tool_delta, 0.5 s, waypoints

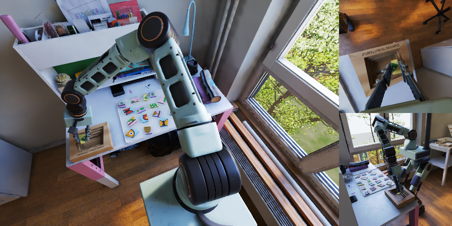R -416 646 311, -30 94 -16, -87 -34 -37, 28. Base. Head -22 55. Camera 728, 0 82 57, 100 0 0

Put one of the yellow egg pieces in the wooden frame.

R501494514500500500497 B500500500
